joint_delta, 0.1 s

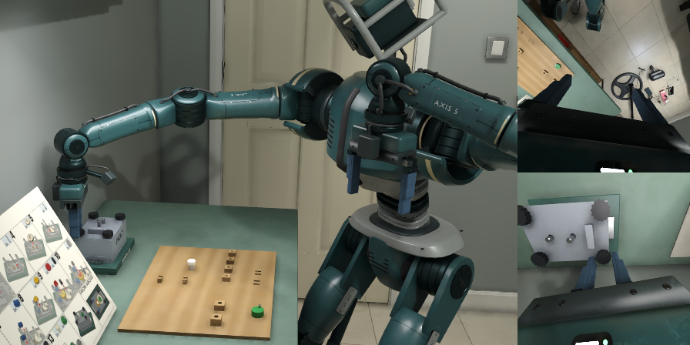R joints 89 31 -111 34 106 -78 31, 621 -387 98, 0 -2 -100, 49 87 -2, 29. L joints 110 66 -79 129 116 -107 68, 308 249 314, 0 0 -100, 0 100 0, 110. Torso joints 358. Base. Camera 1094 943 671, -58 -76 -30, -80 59 3

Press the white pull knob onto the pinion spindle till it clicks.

R545533460588517505544500 L499501502502500500501500 B500500500
